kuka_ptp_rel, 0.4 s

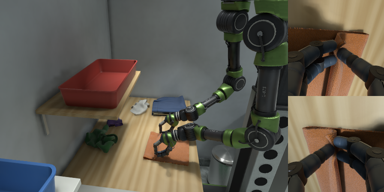R joints -31 -23 91 -85 -32 -80, 415 -128 39, 49 0 -87, -87 8 -49, 0, tips 0 -10 146, 12 5 146, -12 7 146. L joints -40 -17 87 -81 -39 -83, 431 74 39, 49 1 -87, 87 3 49, 0, tips 0 10 146, 12 -8 146, -12 -5 146. Torso joints 740. Base. Camera 390 936 806, 13 -89 -43, -99 -14 0

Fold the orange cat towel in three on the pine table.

R: PTP_REL {A1 -0.76, A2 -0.20, A3 -0.80, A4 -2.70, A5 -0.67, A6 3.20}
R: SET_thumb({thumb_x 0.0, thumb_y -5.2, thumb_z 3.9})
R: SET_index({index_x 0.0, index_y 6.0, index_z 3.0})
R: SET_middle({middle_x 0.0, middle_y 5.2, middle_z 2.9})
L: PTP_REL {A1 -0.68, A2 -0.10, A3 -0.79, A4 -1.77, A5 -0.66, A6 2.05}
L: SET_thumb({thumb_x 0.0, thumb_y 5.0, thumb_z 4.0})
L: SET_index({index_x 0.0, index_y -5.6, index_z 2.9})
L: SET_middle({middle_x 0.0, middle_y -5.1, middle_z 3.2})
